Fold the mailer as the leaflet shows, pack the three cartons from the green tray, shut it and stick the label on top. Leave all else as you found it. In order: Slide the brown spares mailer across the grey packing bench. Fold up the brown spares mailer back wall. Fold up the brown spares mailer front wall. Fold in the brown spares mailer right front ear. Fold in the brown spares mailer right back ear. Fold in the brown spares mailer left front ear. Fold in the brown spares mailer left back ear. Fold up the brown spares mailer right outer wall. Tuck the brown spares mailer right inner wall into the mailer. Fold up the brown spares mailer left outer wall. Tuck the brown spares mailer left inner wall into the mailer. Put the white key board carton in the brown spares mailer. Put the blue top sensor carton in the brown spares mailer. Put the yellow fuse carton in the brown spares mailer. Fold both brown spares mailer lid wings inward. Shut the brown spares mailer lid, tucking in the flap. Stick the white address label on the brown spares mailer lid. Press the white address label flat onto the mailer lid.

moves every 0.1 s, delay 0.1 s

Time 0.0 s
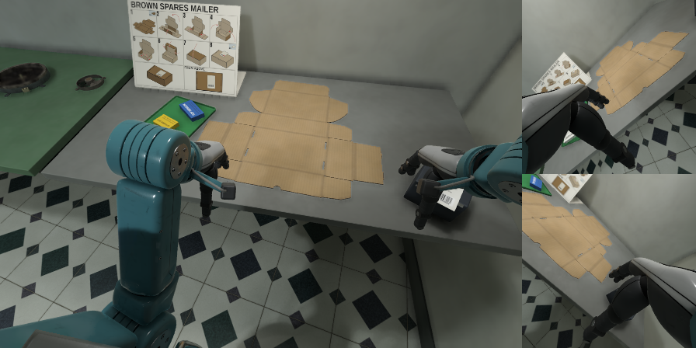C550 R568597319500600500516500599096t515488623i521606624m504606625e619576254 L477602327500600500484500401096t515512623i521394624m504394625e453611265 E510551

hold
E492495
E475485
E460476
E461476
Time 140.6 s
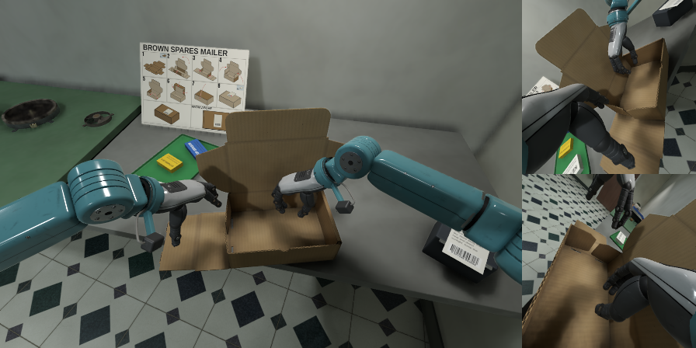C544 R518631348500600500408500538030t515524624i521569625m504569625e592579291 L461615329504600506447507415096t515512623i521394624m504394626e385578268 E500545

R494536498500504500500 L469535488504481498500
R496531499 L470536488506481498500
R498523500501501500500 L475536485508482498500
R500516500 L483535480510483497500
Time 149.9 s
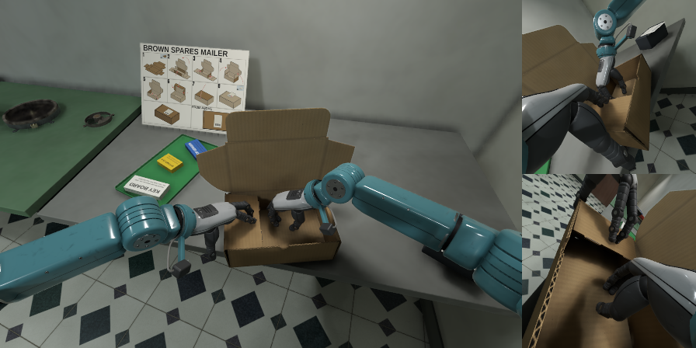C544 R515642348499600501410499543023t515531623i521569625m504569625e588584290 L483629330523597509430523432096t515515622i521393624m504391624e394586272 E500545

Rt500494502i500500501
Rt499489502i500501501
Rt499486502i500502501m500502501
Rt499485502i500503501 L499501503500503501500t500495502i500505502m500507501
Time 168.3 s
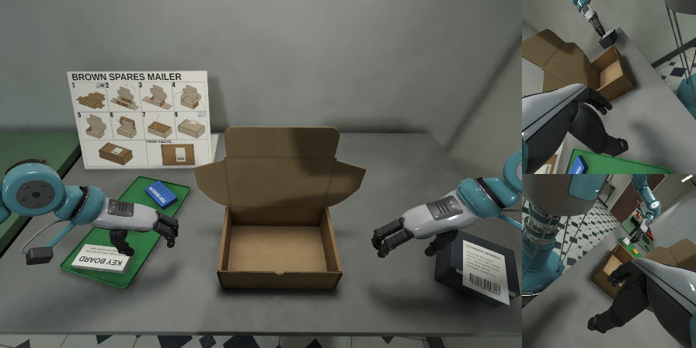C544 R568611313499600500400499501076t515501625i521593625m504593626e630559256 L440620319500600499409500458064t515493624i522414625m504414625e372559258 E500545

L474508505500469500500
L474508505501470500500
L474508505501470500500
L474508505500469500500
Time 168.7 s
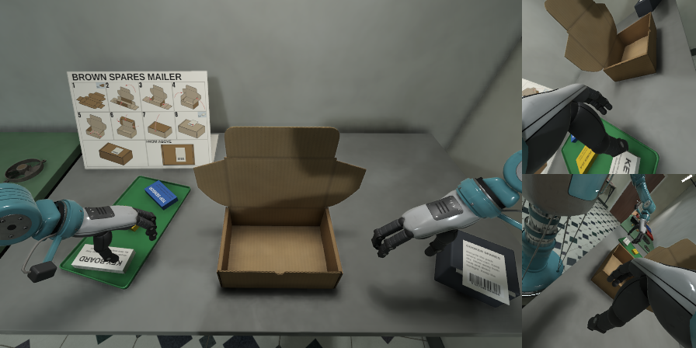C544 R568612313499600500400499501076t515501625i521593625m504593626e630559256 L429624321500600500436500423064t515493624i522414625m504414625e368556250 E500545

L474508505500469500500
L474508505500469500500
L474508505500470500500
L476507505501472500500
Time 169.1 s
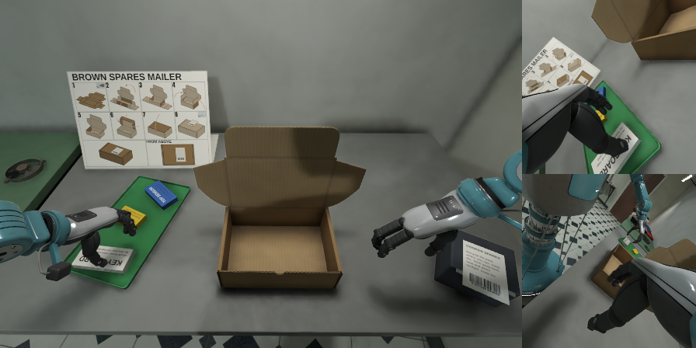C544 R568612313499600500400499501076t515501625i521593625m504593626e630559256 L418627323500600499475499403064t515493624i522414625m504414625e367556246 E500545

L484504503501481500500
L494502501
hold
hold
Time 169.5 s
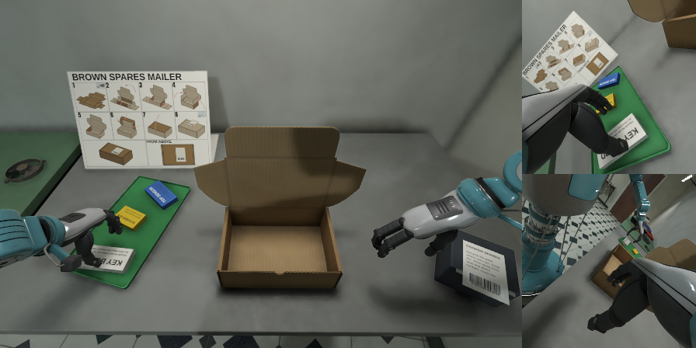C544 R568612313499600500400499501076t515501625i521593625m504593626e630559256 L414628324500600500491500400064t515493624i522414625m504414625e367556246 E500545

L501513499499501500500
L501525499499502500500
L500527499500502500500
L500521500
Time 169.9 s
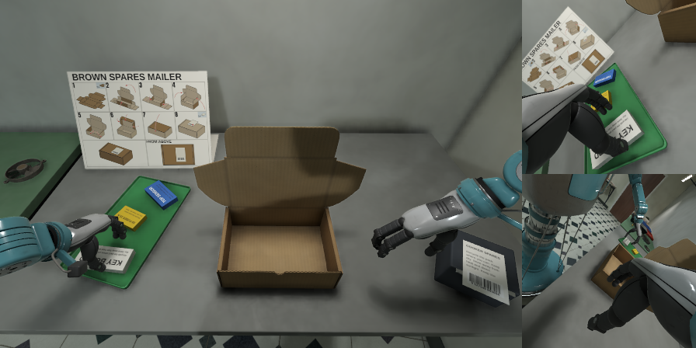C544 R568612313500600500400499501076t515501625i521593625m504593626e630559256 L414636323500600500489500401064t515493624i522414625m504414625e368560247 E500545

L500517500
L501515500
L500509500
hold
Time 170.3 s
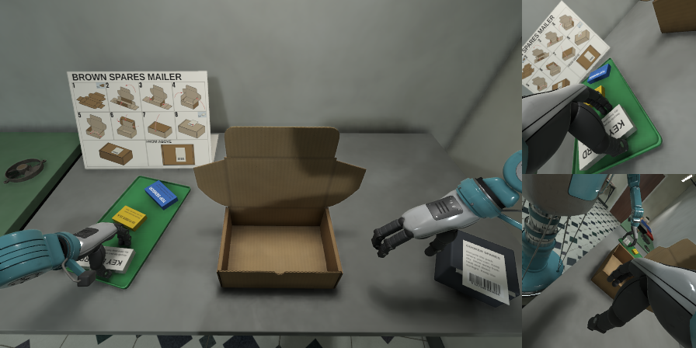C544 R568612313499600500400499501076t515501625i521593625m504593626e630559256 L414642323500600500489500401064t515493624i522414625m504414625e369563248 E500545

hold
L500500500
hold
Lt500494500i500505500m500505500
hold
Lt500494500i500505500m500505500
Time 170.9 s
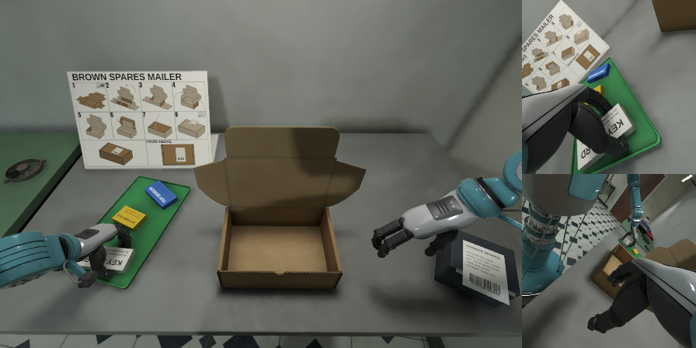C544 R568612313499600500400499501076t515501625i521593625m504593626e630559256 L414642323500600500489500401057t515489624i521417625m504417625e369563248 E500545

Lt500495500i500505500m500505500
Lt500496500i500505500m500505500
Lt500501500i499500500m500505500
Lt500497500i500501500m499500500
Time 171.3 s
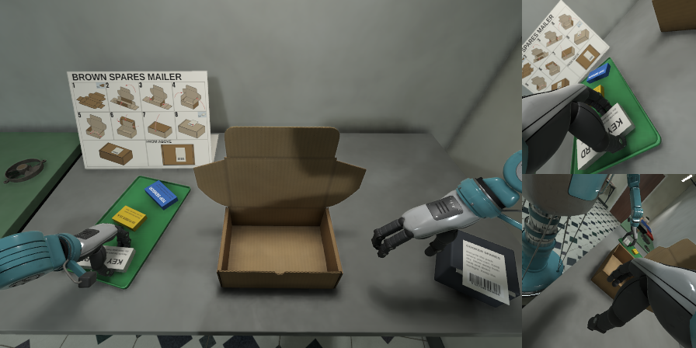C544 R568612313499600500400499501076t515501625i521593625m504593626e630559256 L414642323500600500489500401051t515487624i521421625m504421625e369563248 E500545

Lt500492500i500503500
Lt500490499i500505499m500500499
Li500506499m500503499
Lm501504499
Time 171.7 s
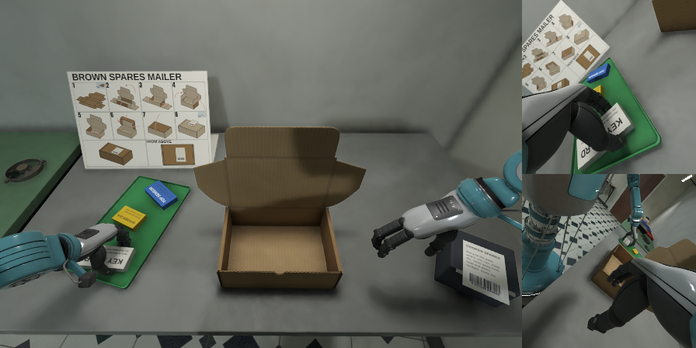C544 R568612313499600500400499501076t515501625i521593625m504593626e630559256 L414642323500600500489500401050t515485624i521421625m504420625e369563248 E500545

hold
Lm500503500
L500497500
L500484500
L501471501500502501500
L509467500500511501500
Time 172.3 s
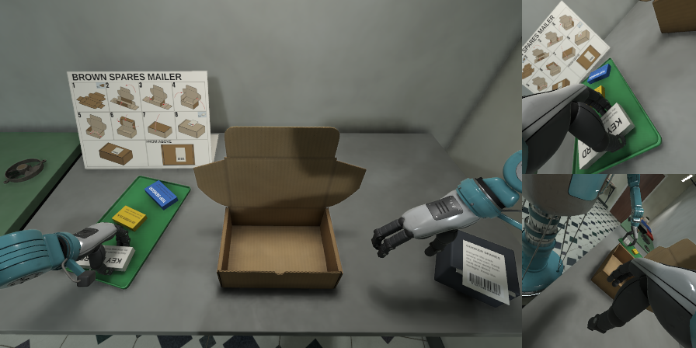C544 R568612313500600500400499501076t515501625i521593625m504593626e630559256 L414638323500600500489500401049t515485624i521421625m504421625e368560247 E500545

L519471500500521500500
L526475500500527500500
L529477500500530500500
L530477500499531500500e503495515
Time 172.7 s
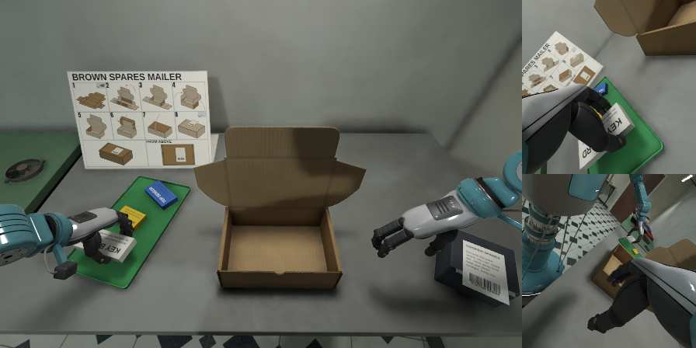C544 R568612313500600500400500501076t515501625i521593625m504593626e630559256 L422626323499600500460500408049t515485624i521421625m504421625e368556249 E500545

L529477500499532500500
L529477500500532500500
L531478499500530499500
L538485500500524500500
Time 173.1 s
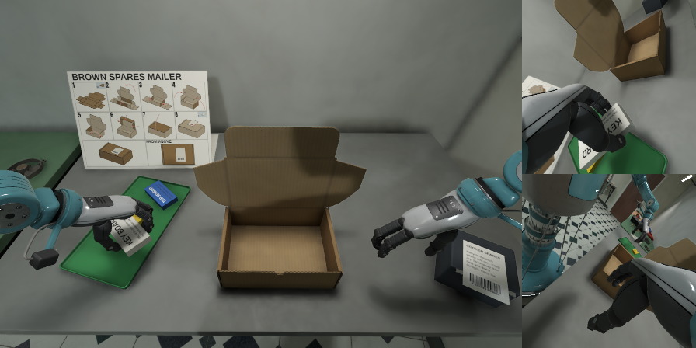C544 R568611313500600500400500501076t515501625i521593625m504593626e630559256 L435617323499600500424500435049t515485624i521421625m504421625e370556256 E500545

L545494500500517500500
L549500500500513500500
L549500499500511500500
L549500499500511500500
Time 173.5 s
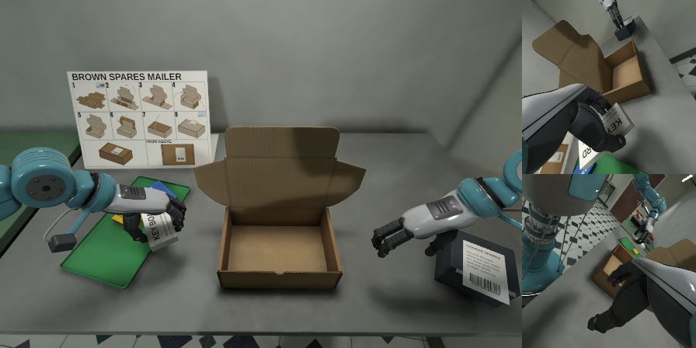C544 R568611313500600500400500501076t515501625i521593625m504593626e630559256 L453614323499600500410499456049t515485624i521421625m504421625e378562270 E500545

L550500500500512500500
L550500500500512499500e532509533
L550500500500511499500e534506531
L550500499500511500500t502492500i499506500
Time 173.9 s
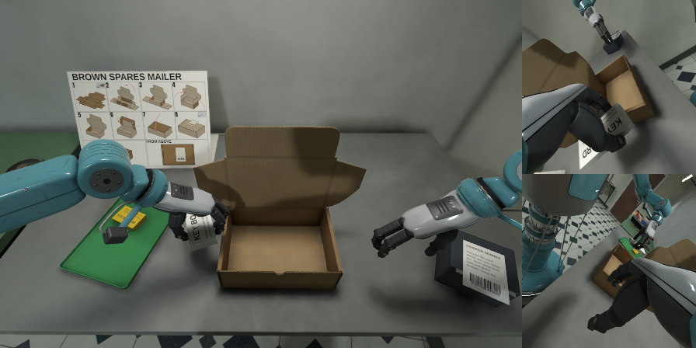C544 R568611313500600500400500501076t515501625i521593625m504593626e630559256 L474614323500600500404500472049t515485624i521421625m504421625e391566283 E500545

L550500500501512500500
L549500500500512500500
L549500500500511500500
L550500499500511499500
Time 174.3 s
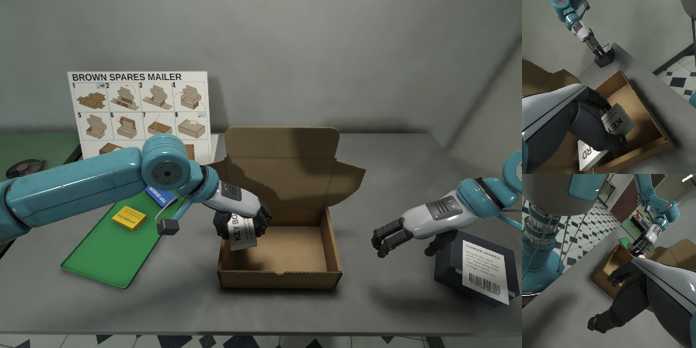C544 R568612313500600500400500501076t515501625i521593625m504593626e630559256 L492614324499600500401499487049t516486625i521421626m504421625e404569292 E500545

L549502499501510499500t499492499
L547509500501506500500
L543514500
L527511499
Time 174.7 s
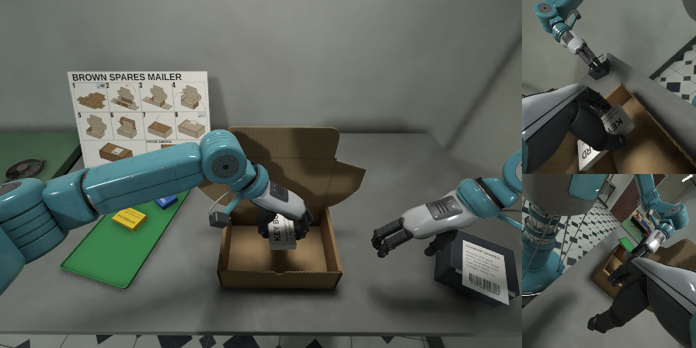C544 R568612313500600500400500501076t515501625i521593625m504593626e630559256 L513616324499600500400499500049t515486625i521421626m504421625e423570299 E500545

L510504499500500499500e508499502
L500501500
hold
hold
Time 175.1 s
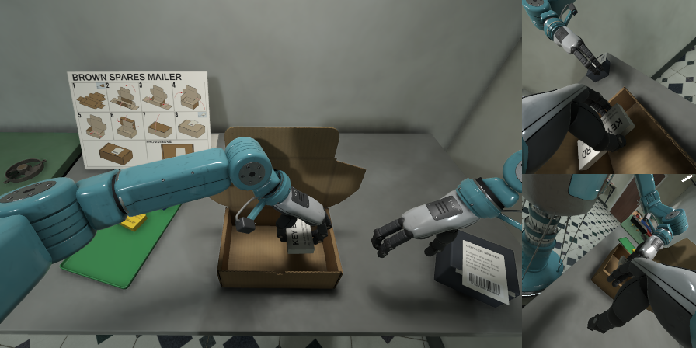C544 R568612313500600500400500501076t515501625i521593625m504593626e630559256 L520619324500600500400500500049t515486625i521421626m504421625e429571300 E500545

L500515500
L499530500
L499538500
L500536500
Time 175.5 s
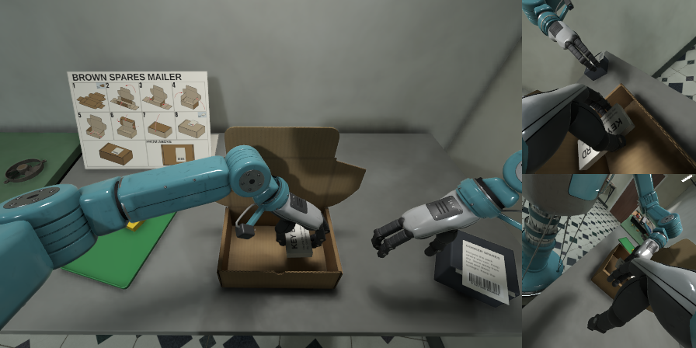C544 R568612313500600500400500501076t515501625i521593625m504593626e630559256 L519627324500600500400500500049t515486625i521421626m504421625e430576298 E500545

L500532500
L499527500
L499521500
L500515500
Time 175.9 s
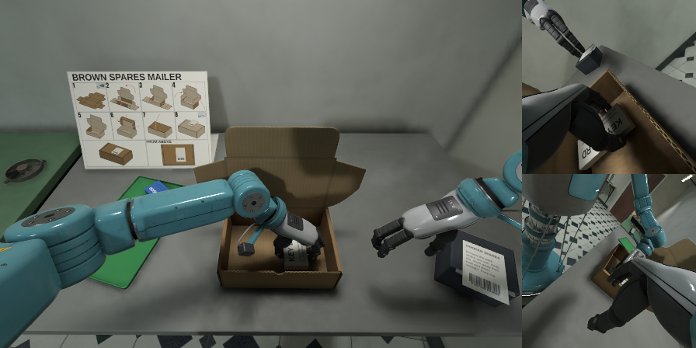C544 R568612313500600500400500501076t515501625i521593625m504593626e630559256 L519639324500600500400500500049t515486625i521421626m504421625e432581295 E500545

L500508500
hold
hold
Lt500494499i500504499
Lt500498500i500501500m500501500
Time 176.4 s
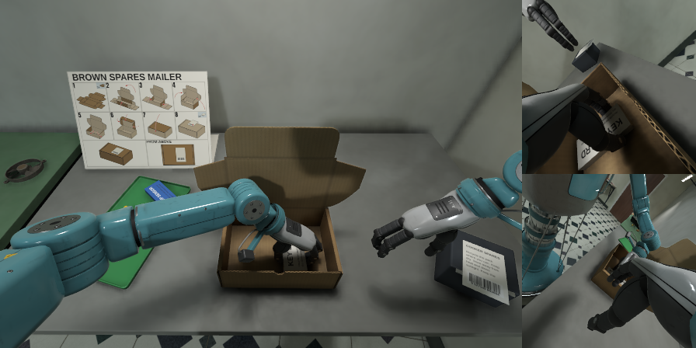C544 R568612313499600500400499501076t515501625i521593625m504593626e630559256 L519642324500600500400500500052t515487624i521420625m504420625e432582295 E500545

Lt500501500i500499500m500499500
Lt500501500i500499500m500498500
Lt500502500i500498500m500498500
Lt500502500i500498500m500497500
Lt500505500i500494500m500495500
Lm500495500
hold
Li500499500
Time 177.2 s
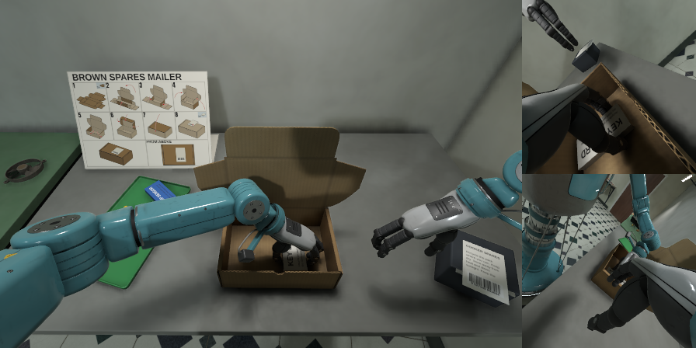C544 R568612313499600500400499501076t515501625i521593625m504593626e630559256 L519642324500600500400500500061t515491624i521415625m504415625e432582295 E500545

hold
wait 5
L500498500
L500488500
L500477500
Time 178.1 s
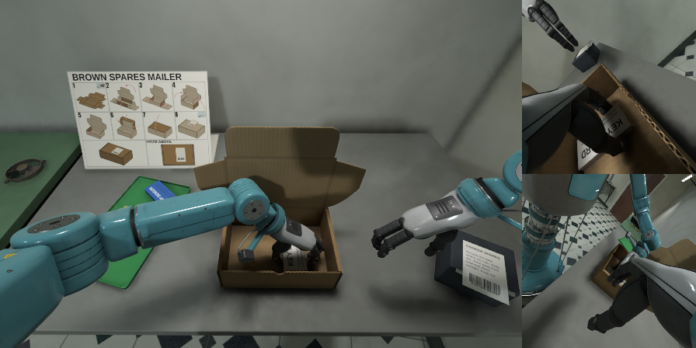C544 R568612313499600500400499501076t515501625i521593625m504593626e630559256 L519640324500600500400500500064t515492624i521414625m504414625e432582295 E500545

L499468500
L497463500e492481510
L495458501
L495459500
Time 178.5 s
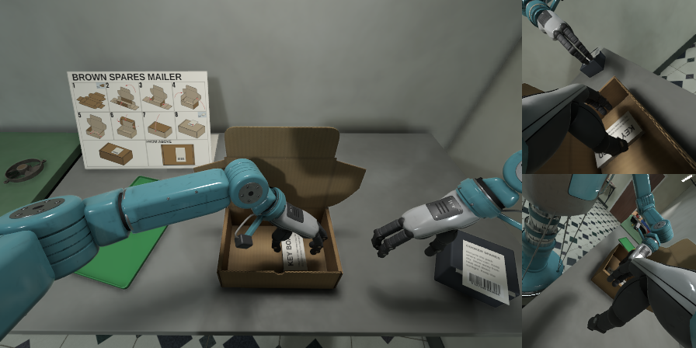C544 R568612313499600500400499501076t515501625i521593625m504593626e630559256 L518625324500600501400500500064t515493624i521414625m504414625e428574299 E500545

L497473500
L499490500
hold
hold
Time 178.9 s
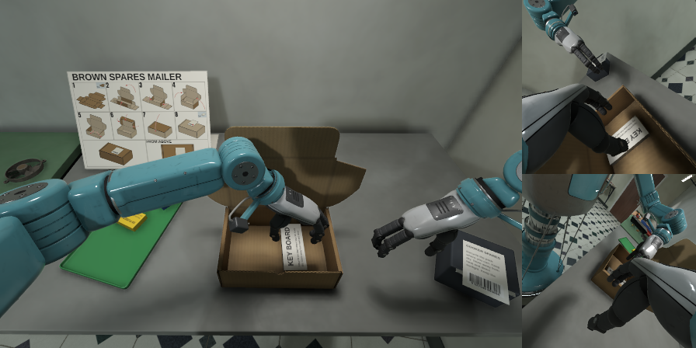C544 R568612313499600500400499501076t515501625i521593625m504593626e630559256 L517618324500600500400500500064t515493624i521414625m504414625e427571300 E500545

L482493500
L463486500
L452488503500498500500
L452494505499495500500
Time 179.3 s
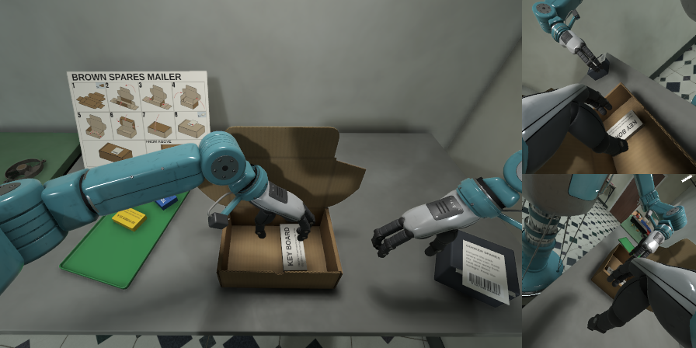C544 R568611313499600500400499501076t515501625i521593625m504593626e630559256 L505614324500600501400500499064t515493624i521414625m504414625e416570297 E500545

L452499506499492501500e460494485
L452500507500492501500e461493482
L451500507500492500500e463494480
L452500506500492500500e465494478
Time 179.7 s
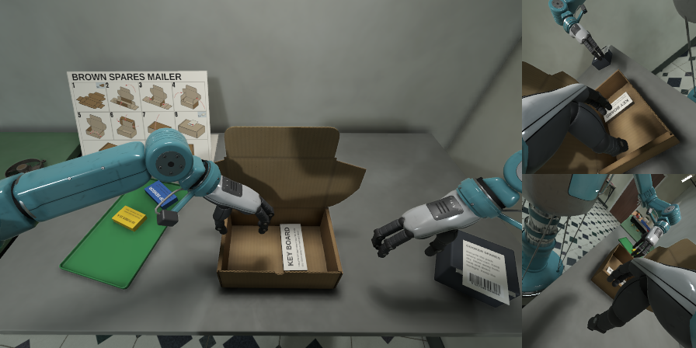C544 R568612313499600500400499501076t515501625i521593625m504593626e630559256 L487614326500600500401500489064t515493624i521414625m504414625e403568292 E500545

L452500506500492500500
L452500507499492500500
L451501507499491500500
L451500507500491501500
